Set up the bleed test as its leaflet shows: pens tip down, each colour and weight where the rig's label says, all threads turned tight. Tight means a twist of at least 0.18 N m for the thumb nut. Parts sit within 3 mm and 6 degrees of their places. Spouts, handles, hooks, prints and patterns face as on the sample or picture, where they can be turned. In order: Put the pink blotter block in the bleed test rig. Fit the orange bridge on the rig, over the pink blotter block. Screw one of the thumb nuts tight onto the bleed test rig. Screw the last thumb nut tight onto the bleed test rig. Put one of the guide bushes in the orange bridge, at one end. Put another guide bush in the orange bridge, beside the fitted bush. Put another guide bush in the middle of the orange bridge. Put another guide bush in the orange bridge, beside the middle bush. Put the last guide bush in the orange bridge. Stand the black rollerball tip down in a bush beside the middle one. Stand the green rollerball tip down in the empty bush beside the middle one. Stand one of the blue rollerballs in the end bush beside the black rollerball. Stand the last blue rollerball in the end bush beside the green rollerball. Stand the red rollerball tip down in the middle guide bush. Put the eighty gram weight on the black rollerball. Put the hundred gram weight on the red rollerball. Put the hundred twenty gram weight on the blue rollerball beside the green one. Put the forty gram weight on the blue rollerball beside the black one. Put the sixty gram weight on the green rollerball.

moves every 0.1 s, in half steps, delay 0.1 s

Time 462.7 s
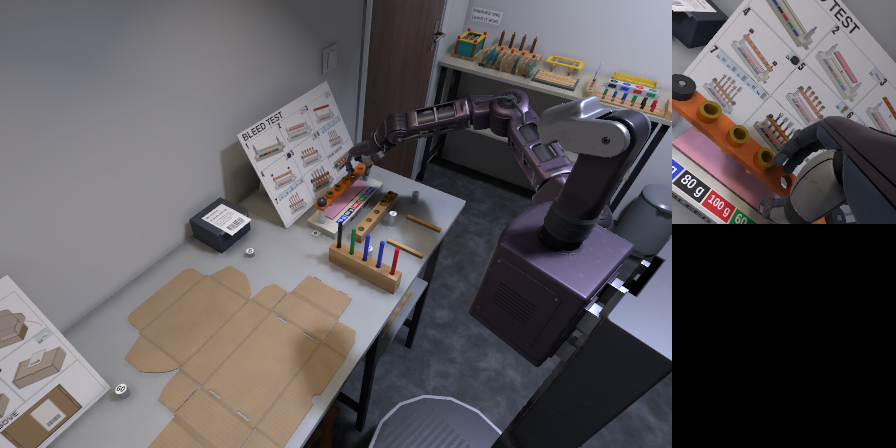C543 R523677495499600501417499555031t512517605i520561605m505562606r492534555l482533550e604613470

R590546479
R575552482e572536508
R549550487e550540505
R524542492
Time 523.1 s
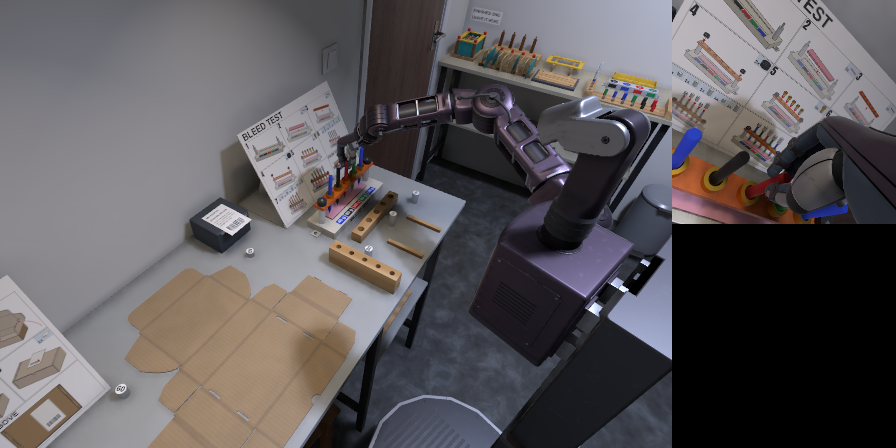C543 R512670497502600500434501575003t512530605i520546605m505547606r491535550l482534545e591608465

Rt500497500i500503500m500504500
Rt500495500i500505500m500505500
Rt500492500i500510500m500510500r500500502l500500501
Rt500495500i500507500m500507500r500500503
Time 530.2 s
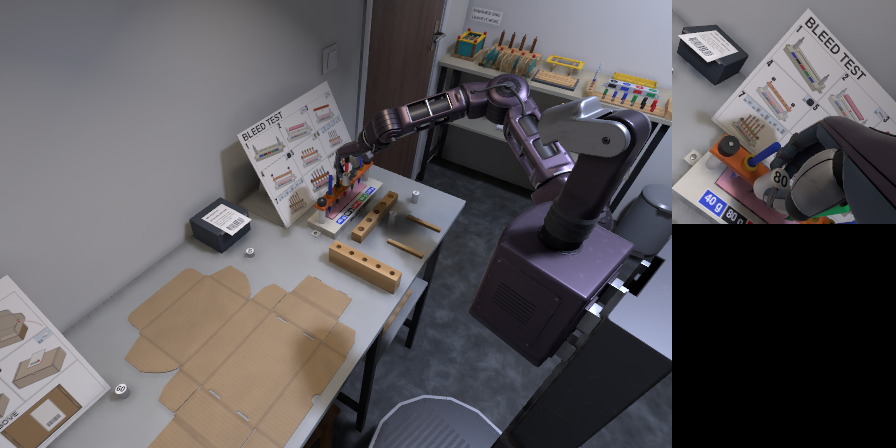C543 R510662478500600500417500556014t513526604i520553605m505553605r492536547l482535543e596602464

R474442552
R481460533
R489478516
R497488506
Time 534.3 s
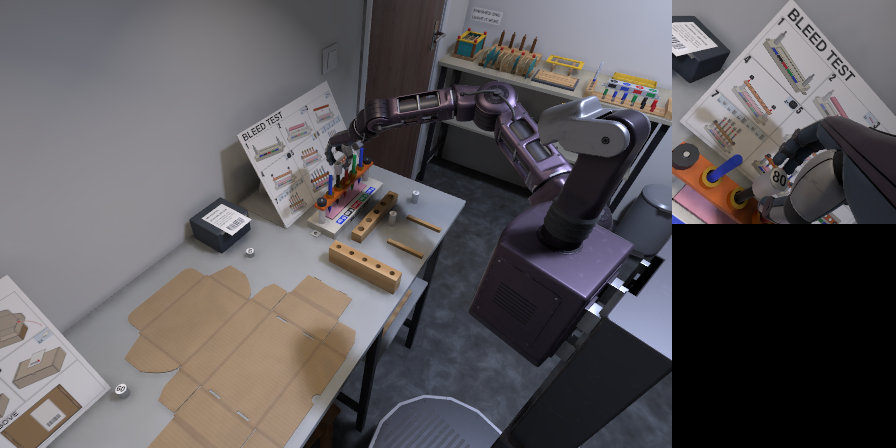C543 R506662488500600503417498555031t513518605i520561605m505561606r492534556l482533550e591606464

R536448505
R563478512e561480512
R584520518e578496519
R595550522498500500500e585514522
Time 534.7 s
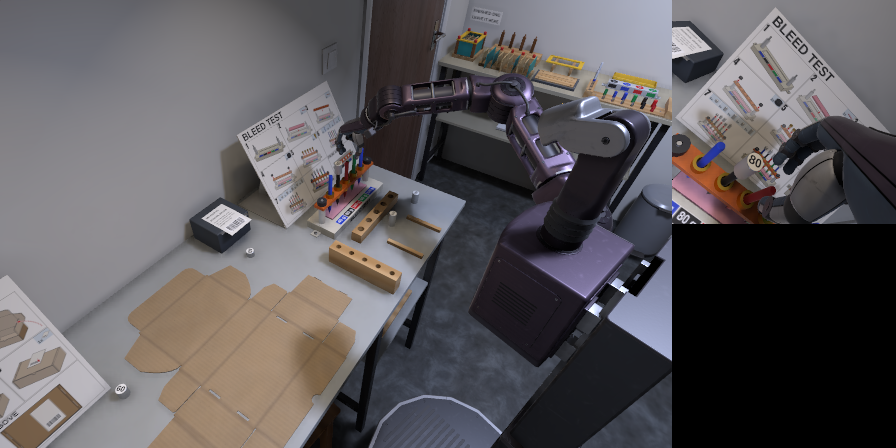C543 R515656490500600503417498555031t513518605i520561605m505561606r492534556l482533550e599602465

R595558522
R596562520498500500500
R594560518e591546515
R596562520498500500500e590552511
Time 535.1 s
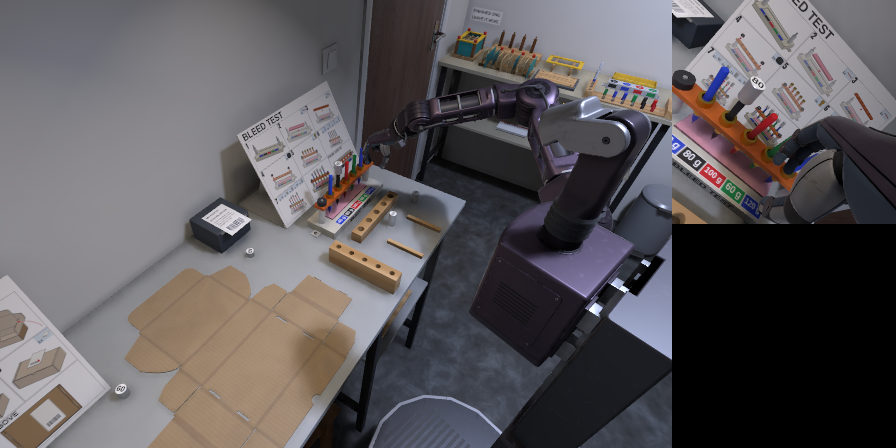C543 R535668495500600502417498556031t513518605i520561605m505561606r492534556l482533550e616606469

R597562523
R595562522498500498500
R594560520
R588558519498500500500e574552488
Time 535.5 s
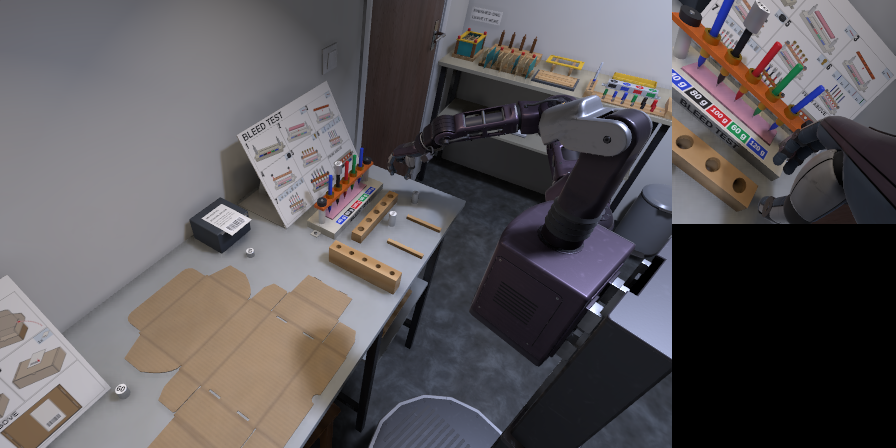C543 R554681500500600501417499556031t513518605i520561605m505561606r492534556l482533550e634615470

R578554517e564546486
R551544510
R522532502
R504520499
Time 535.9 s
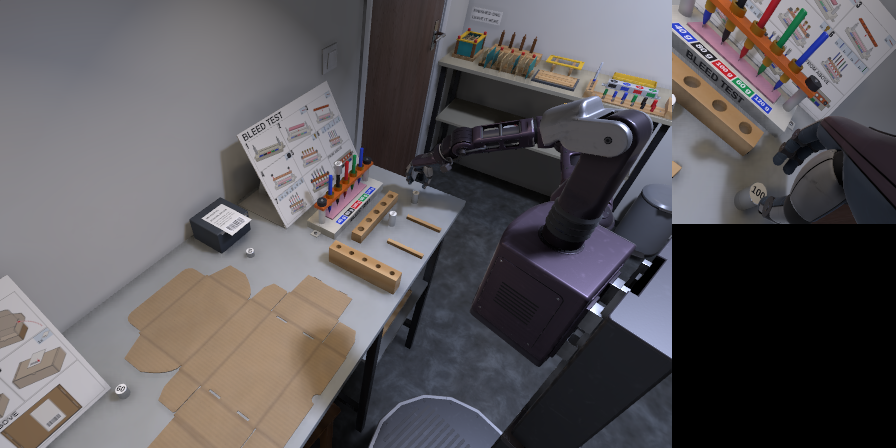C543 R568691503500600500417499555031t513518605i520561605m505561606r492534556l482533550e646624468

hold
hold
hold
R498512498
R498528498t500506500i500495500m500494500
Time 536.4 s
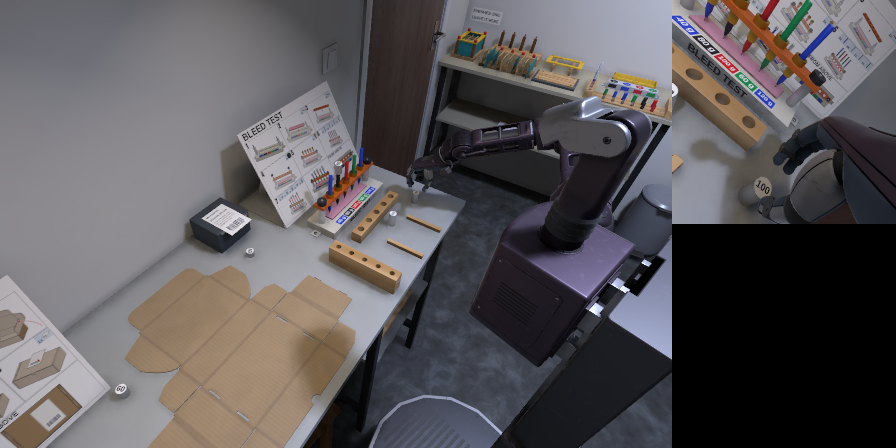C543 R568693504500600500417500555031t513518605i520561605m505561606r492534556l482533550e646625468

R498536500
R498534498i500495500m500494499
R498520498t500505500i500495500m500494499
Rt500504500i500495500m500494500
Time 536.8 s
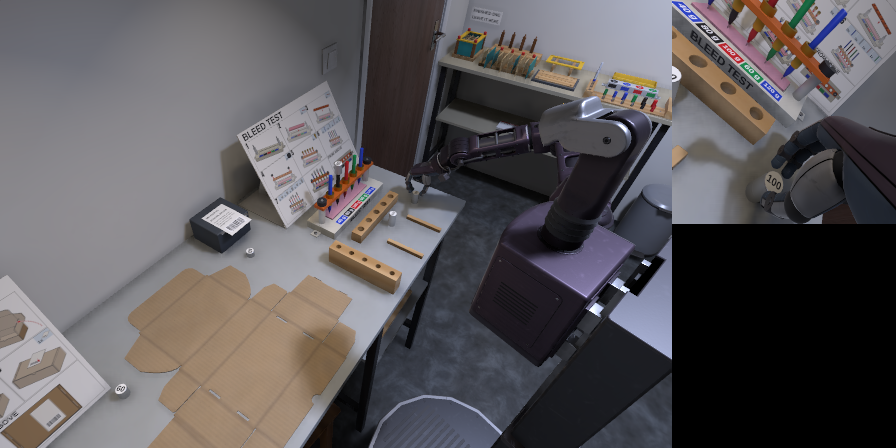C543 R568699504500600500417500555020t513523605i520556605m505555606r492534556l482533550e644627469

Rt499500500i500495500m501500500
Rt500503499i499499500m500499499
Rt500509498i499498499m500497498r500500499l500500499
Rt501513497i499497499m500495498r500500497l500500498
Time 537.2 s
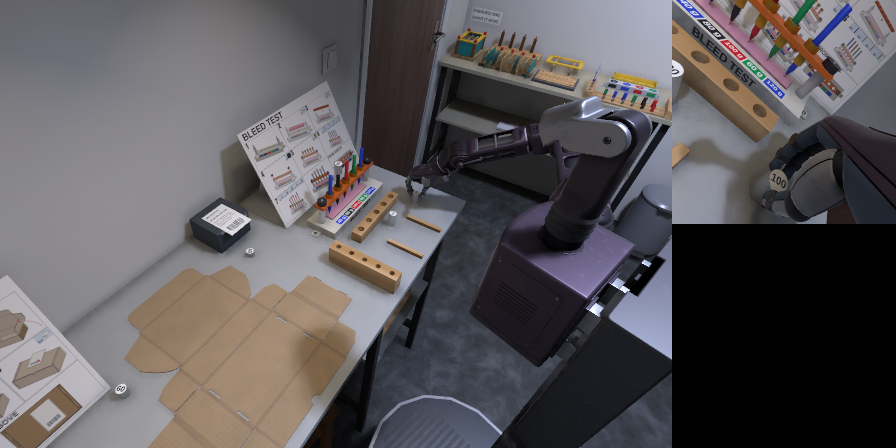C543 R568700504500600500417500555018t513523605i521553606m505554605r492534556l482533550e644627469

Rt501510498
R498500498i499495498l501500498
Rm500495498r500500498l501500498
Rr500500498
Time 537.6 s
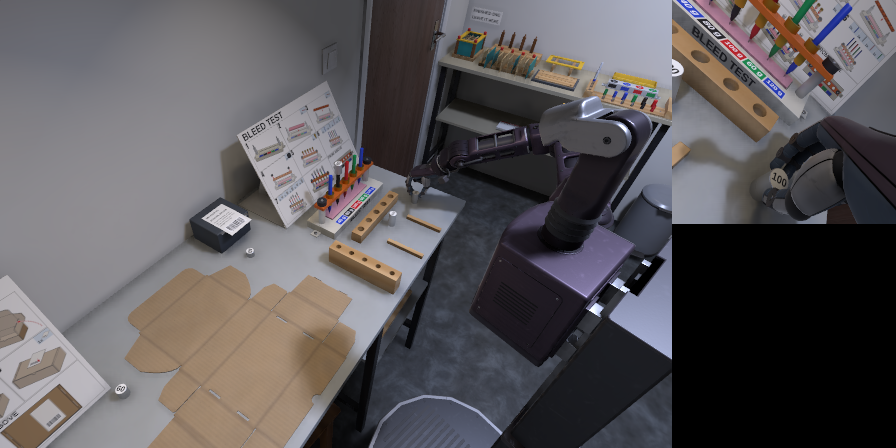C543 R568700504500600500417500555015t513525605i520553605m505553605r492534553l482533548e644627469

hold
R498492498t501509497i499496499r500500498l500500498
R496478497
R481460494
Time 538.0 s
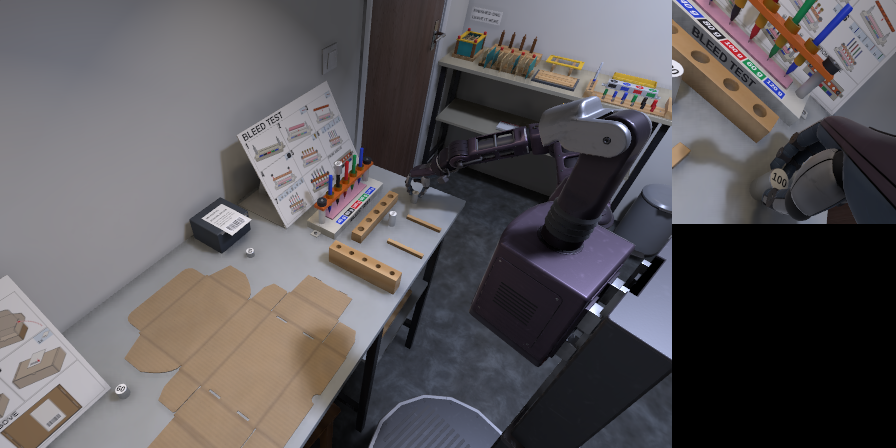C543 R568700504500600500417500555015t513525605i520553605m506553605r492534551l483533546e644627469

R455444491r500501498l500501498
R429432488
R413424487t502511497i499495499m499494498e439460513
R409424487t502512497i499494499r499501499l500501499
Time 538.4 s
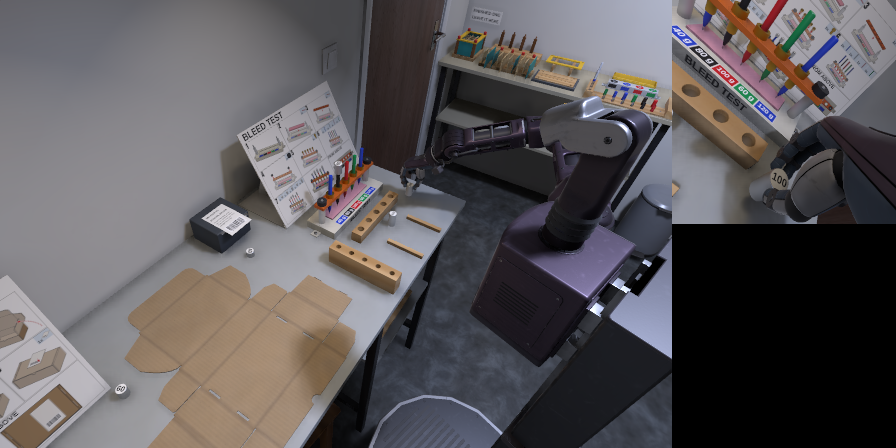C543 R560690503500600500417500555016t513525604i520553605m506553605r492534549l482534544e639623470

R407420486t502513497m499493498
R407422486m500494498
R407420486i499493498r500501499
R409422487t501512496
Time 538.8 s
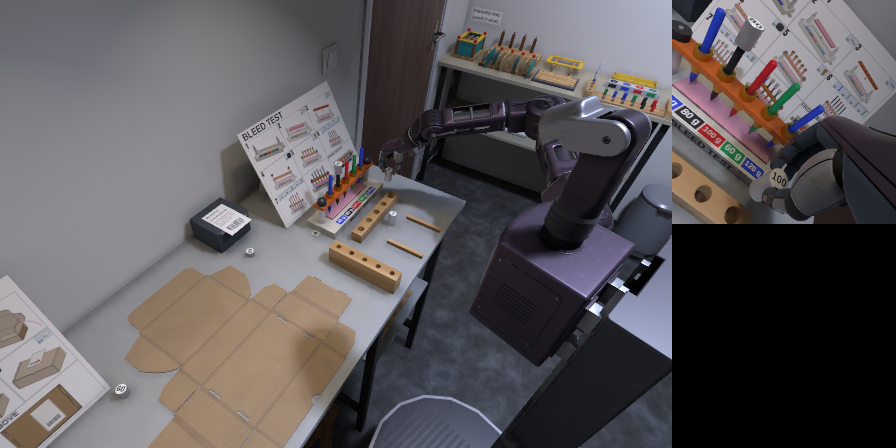C543 R541675501500600500417500556015t514526605i520554606m504553605r491535548l482535543e625615472

R409420487
R411424485
R415428486
R431440489
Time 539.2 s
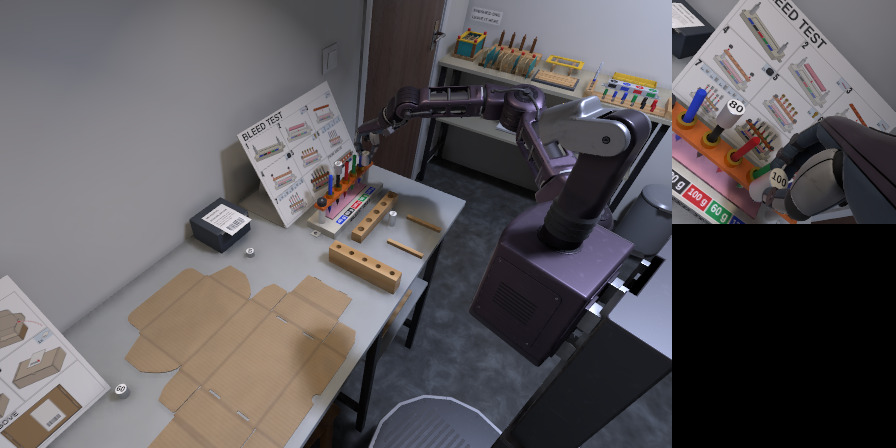C543 R523659498500600500417500555015t514525604i520553606m505553605r492536547l482535543e608609470

R453458491
R475476493
R491488496
hold
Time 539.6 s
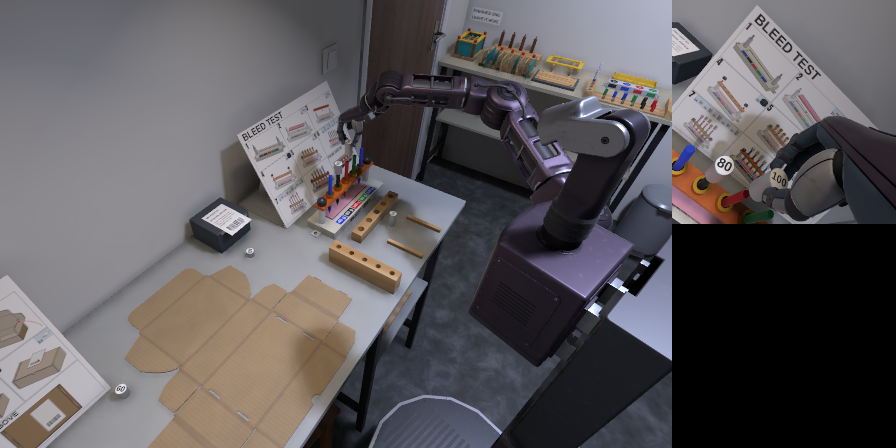C543 R512650497500600500417500555015t514525604i520553606m505553605r492536547l482535543e597606466

hold
Rt500512497
R499500496
R501508496e500498500
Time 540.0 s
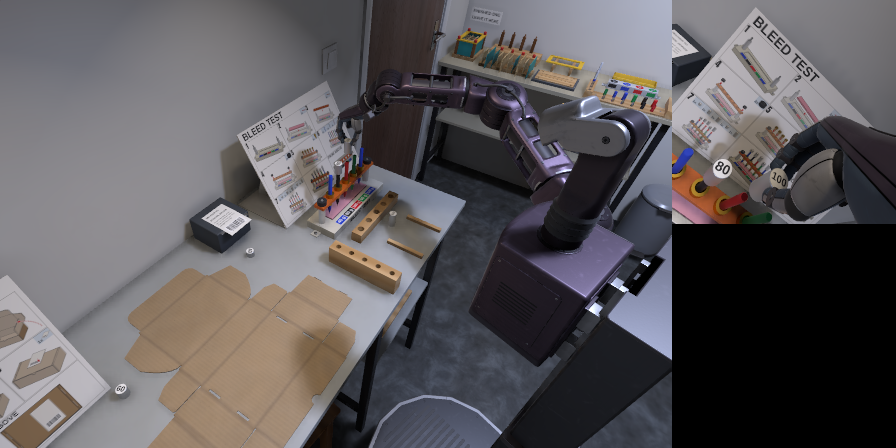C543 R512650497500600500417500555015t513525605i520553606m505553605r492536547l482535543e597606466

R501518496e502502500
R501528496502500502500e506506503
R500536498504500503500
R500532498
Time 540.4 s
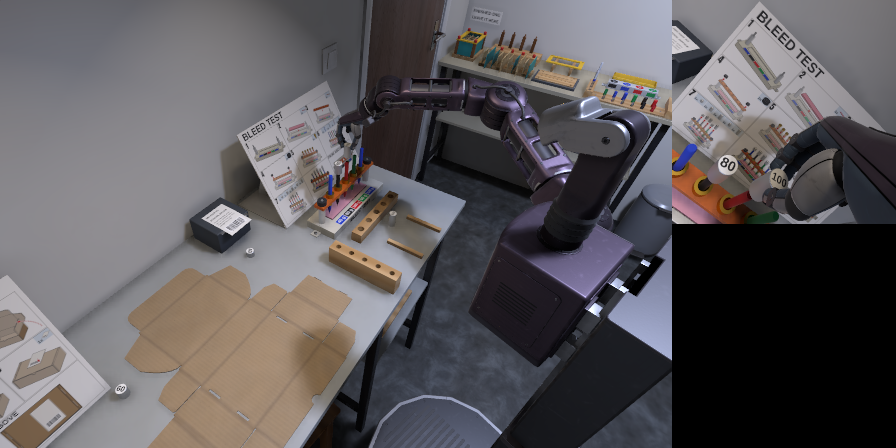C543 R512654497499600501417499555015t513525605i520553606m505553605r492536547l482535543e597607466

R500520498
R501512496
R501510496
R501506496
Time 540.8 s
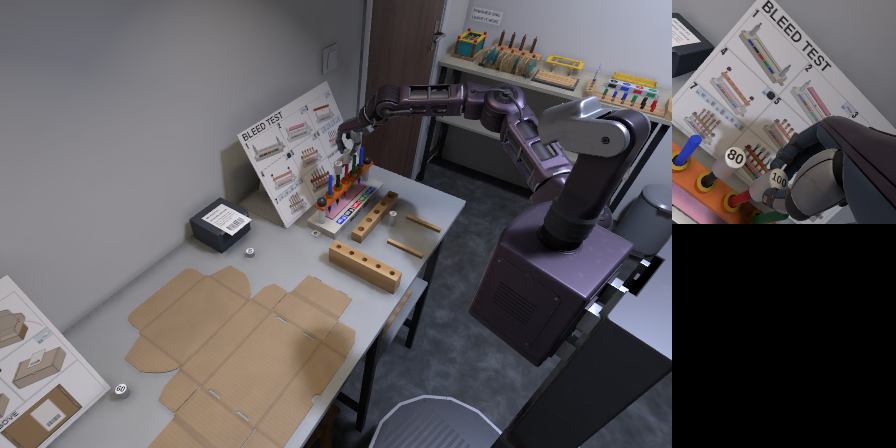C543 R512659497499600502417498555015t513525605i520553606m505553605r492536547l482535543e597609467

hold
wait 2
R498500498
R498504500
R498506498
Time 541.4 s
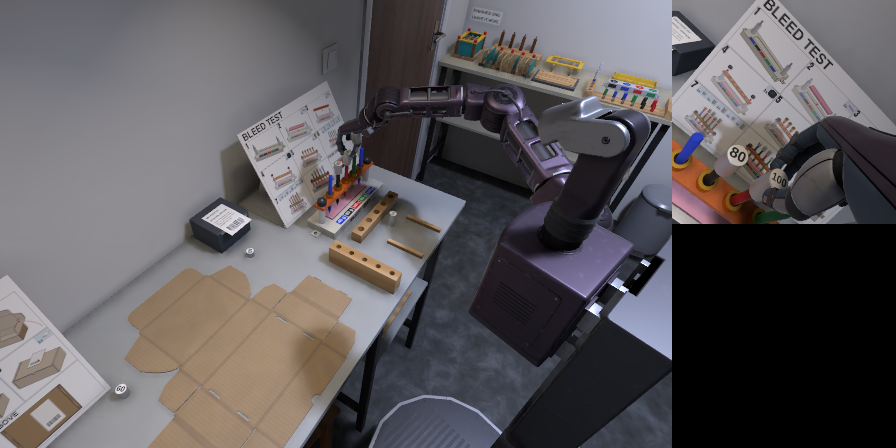C543 R512660497499600502417498555015t513525605i520553606m505553605r492536547l482535543e597609467

R499506496
R499506496
R499506496t500509497i500495498m500495498
Rt500503499i500498499m500498499
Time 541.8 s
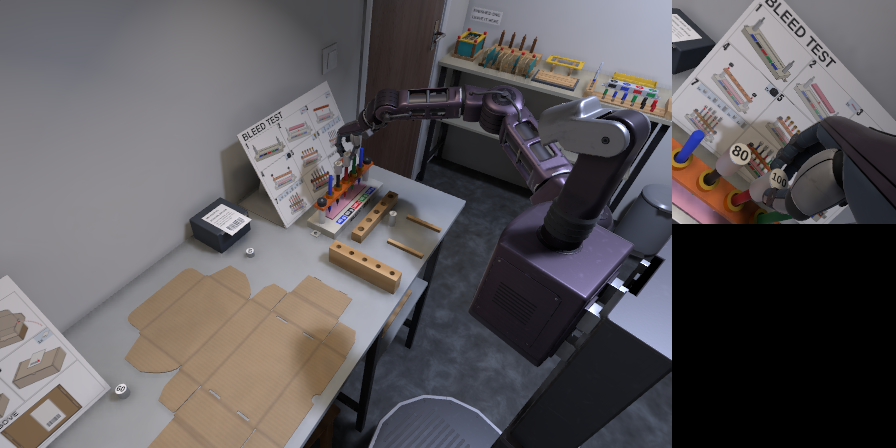C543 R512661497499600502417498555015t513525605i520553606m505553605r492536547l482535543e597610467

Rt500499500i500501500m500501500
Rt500497500i499504500m500504500
Rt500495500i500506500m500505500
Rt500493500i500508500m500508500r500500503l500500502
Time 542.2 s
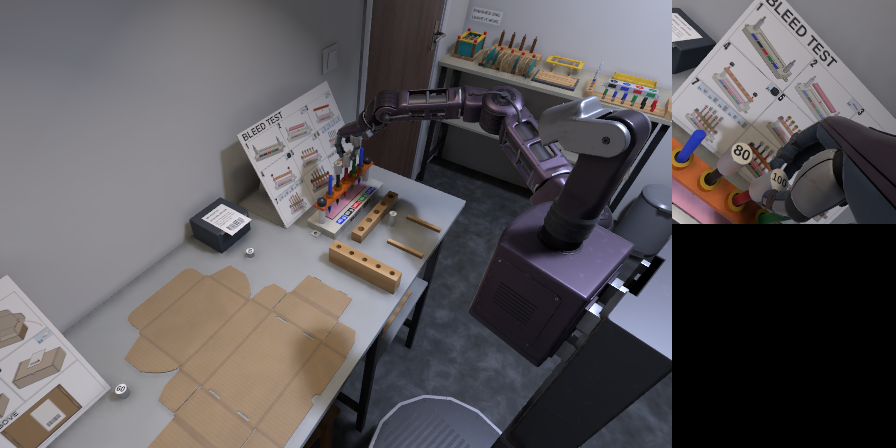C543 R512662497499600502417498555018t512523605i520555605m505554605r492536547l482535543e597610467

Rt500495500i500505500m500505500r500499503l500499503
Rt500498500i500502500r500498506l501498505
Rl500499503
Rr500500503l500500503
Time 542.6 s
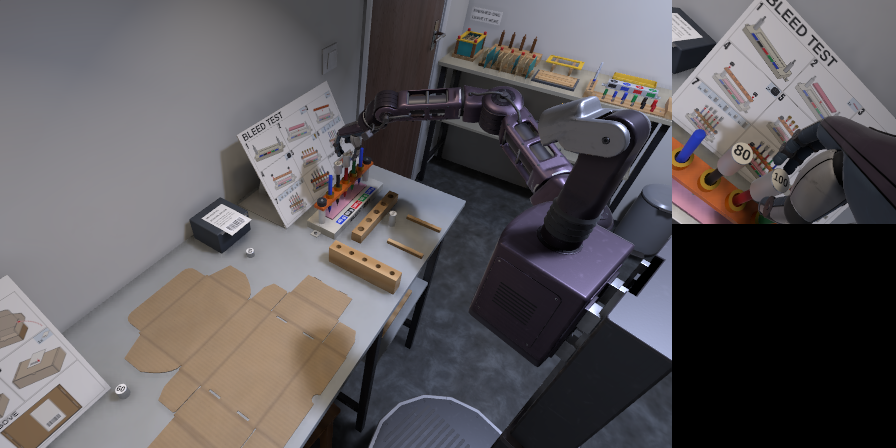C543 R512662497499600502417498555031t512518605i520561605m505561605r492535551l482534546e597610467

Rr500500502l500500501
Rr500500502l500500501
Rl500500501
Rl500500501
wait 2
R501486496
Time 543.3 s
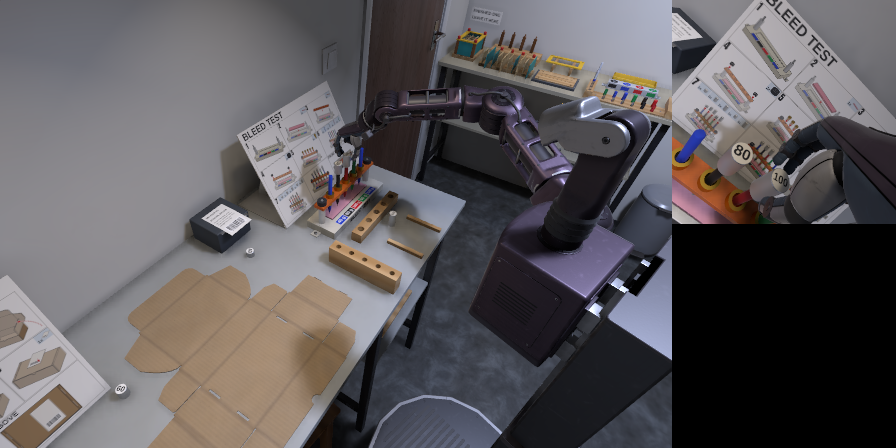C543 R512662497499600502417498555030t512518605i520561605m505561605r492534555l482533549e597610467

R503472494
R510454490
R524448482
R546480470
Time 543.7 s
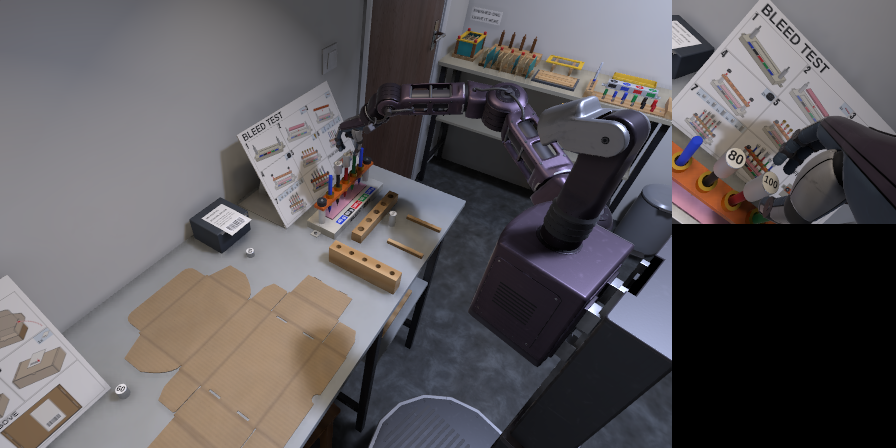C543 R513656496499600502417498556030t512518605i520561605m505561605r492534555l482533549e598608467

R565520459
R576552455498500500500
R576564455
R574570453498498498500
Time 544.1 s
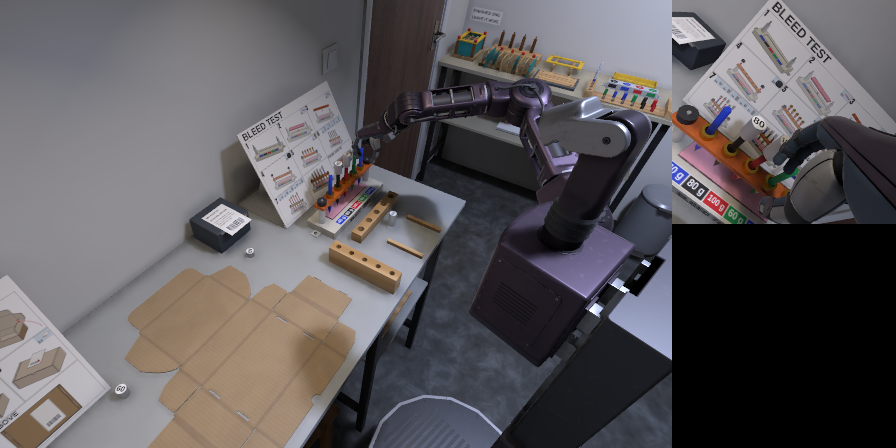C543 R526661489498600502417498556030t512518605i520561605m505561605r492534555l482533549e611606469

R572568453
R572572455496500497500e556528505
R567576460
R551582467
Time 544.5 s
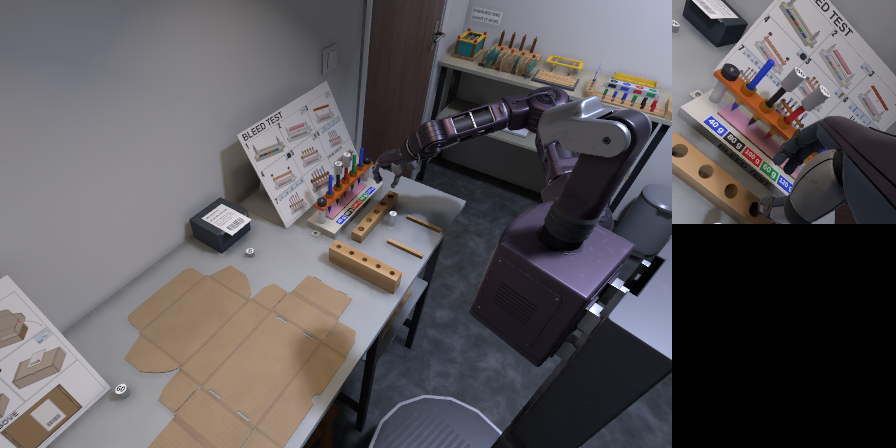C543 R541675480499600500417499555030t512518605i520561605m505561605r492534555l482533549e624611471

R531580477
R514564489
R503540494
R500520498
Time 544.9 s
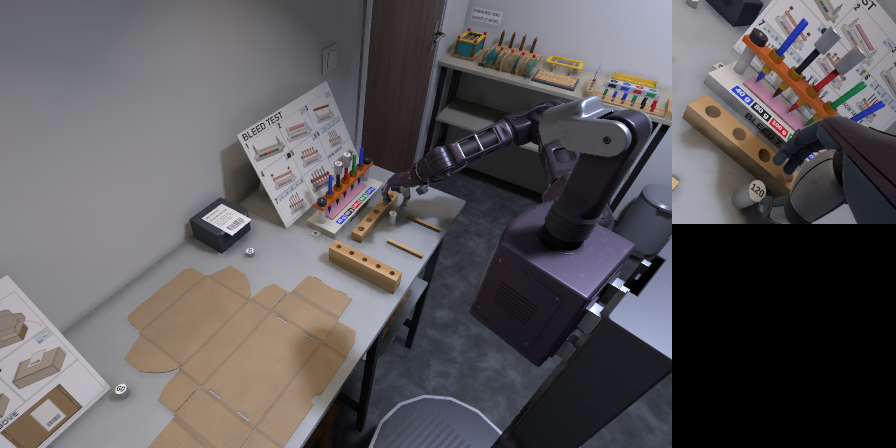C543 R547690477500600500417500555030t512518605i520561605m505561605r492534555l482533549e629619472

hold
hold
hold
R498512498
R496528497t500506500i500495500m500495500l501499501
